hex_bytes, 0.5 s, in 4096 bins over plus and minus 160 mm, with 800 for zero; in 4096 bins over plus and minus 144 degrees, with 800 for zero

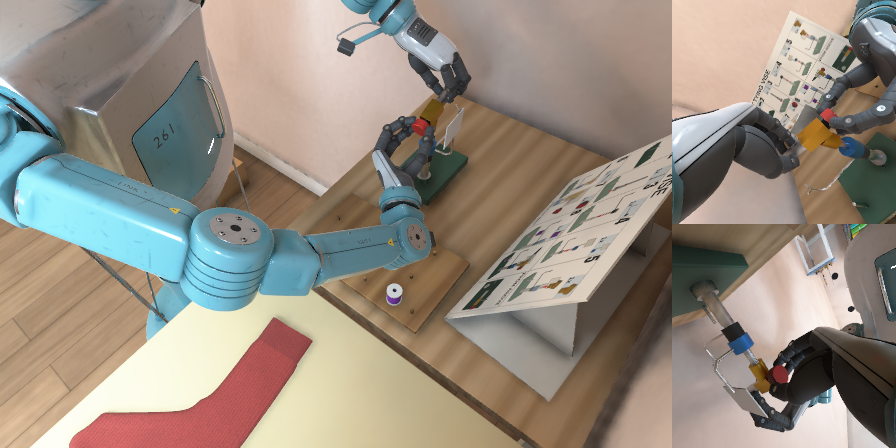R 108 550 615, 62 -30 72, -74 10 67, 20, tips 13 29 124, 25 64 126, 6 64 125. L 157 516 674, 38 92 10, -69 21 70, 12, tips 16 -32 124, 25 -59 126, 6 -59 126. Base. Camera 1507, -5 79 60, 100 7 0

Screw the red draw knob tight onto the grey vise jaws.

7FA7FE8047FE802860EE27A06B587382C8AA84280687C841800800800800800800FFF8008008008008008008058097F0800800800
